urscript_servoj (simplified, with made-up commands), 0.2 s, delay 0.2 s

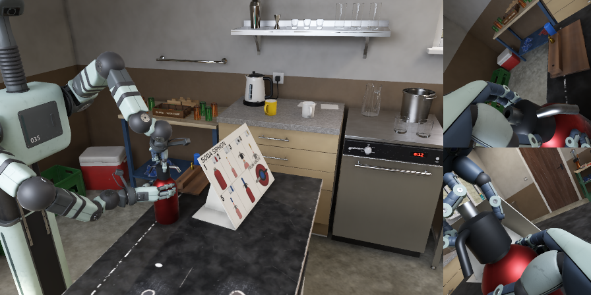R joints 67 4 49 85 -48 29 -24, 447 192 158, 0 99 -14, 100 0 0, 77, tips 14 -2 105, 18 84 106, 4 89 105, -9 90 103. L joints 125 -11 16 86 55 -65 111, 450 200 229, -1 1 -100, 73 -68 -1, 43, tips 13 -11 104, 20 -67 105, 5 -66 105, -8 -34 48. Torso joints 841. Base. Camera 1128 -721 788, -39 83 -40, 91 42 -2
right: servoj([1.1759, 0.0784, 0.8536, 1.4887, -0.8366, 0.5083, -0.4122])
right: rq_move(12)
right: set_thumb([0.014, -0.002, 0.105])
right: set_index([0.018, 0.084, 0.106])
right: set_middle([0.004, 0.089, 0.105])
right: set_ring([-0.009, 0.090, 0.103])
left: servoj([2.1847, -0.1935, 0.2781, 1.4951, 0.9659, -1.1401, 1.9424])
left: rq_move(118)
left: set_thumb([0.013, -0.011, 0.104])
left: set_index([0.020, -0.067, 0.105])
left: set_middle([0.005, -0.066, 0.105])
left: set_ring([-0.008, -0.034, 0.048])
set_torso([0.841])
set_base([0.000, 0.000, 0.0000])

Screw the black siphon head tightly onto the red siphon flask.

right: servoj([1.1734, 0.0800, 0.8525, 1.4814, -0.8277, 0.5043, -0.4033])
right: rq_move(59)
right: set_thumb([0.009, 0.033, 0.103])
right: set_index([0.016, 0.076, 0.108])
right: set_middle([0.004, 0.080, 0.106])
right: set_ring([-0.009, 0.077, 0.105])
left: servoj([2.3581, -0.2189, 0.3764, 1.8792, 0.8665, -0.5667, 1.5316])
left: rq_move(167)
left: set_thumb([0.014, -0.029, 0.101])
left: set_index([0.019, -0.056, 0.104])
left: set_middle([0.006, -0.058, 0.104])
left: set_ring([-0.009, -0.036, 0.047])
set_base([0.000, 0.000, -0.0001])
